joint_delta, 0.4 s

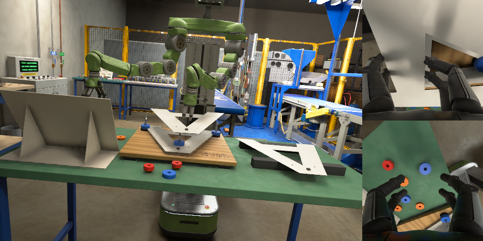R joints 54 20 49 35 133 131 -72, 395 -634 159, 0 0 -100, -87 49 0, 73, tips 18 -44 147, 18 45 147, -18 44 146, -18 -44 146. L joints -30 31 24 50 131 146 -28, 511 -95 136, -19 -6 -98, 98 -5 -19, 67, tips 18 0 138, 18 -83 142, -18 -81 143, -18 0 140. Torso joints 830. Base. Camera 1769 -138 402, -98 1 -21, -1 100 8

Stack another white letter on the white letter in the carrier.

R501495505502499503498500i500500500m500500500r500500500 L477558423491572405588485t500486489i500516506m500516506r500492495 B500500500
